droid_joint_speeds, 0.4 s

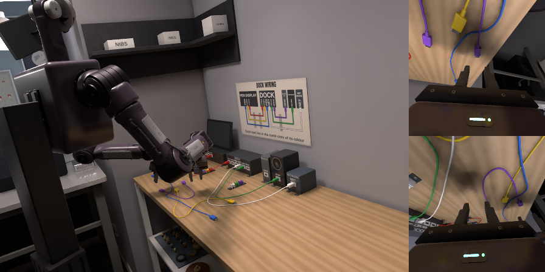R joints 16 22 -27 87 -55 -44 35, 519 -66 78, 31 38 -87, -77 64 0, 36. L joints 23 14 -57 84 13 -107 117, 456 129 73, 8 50 -86, -99 14 0, 34. Torso joints 918. Base. Camera -379 -949 554, 73 64 -22, 63 -76 -15

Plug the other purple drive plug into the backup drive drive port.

[0.01, -0.02, -0.02, 0.00, 0.01, -0.03, 0.01, 0.67, -0.02, 0.03, 0.03, 0.02, 0.00, 0.02, -0.02, 0.69, 0.000, -0.001, -0.004, -0.005]
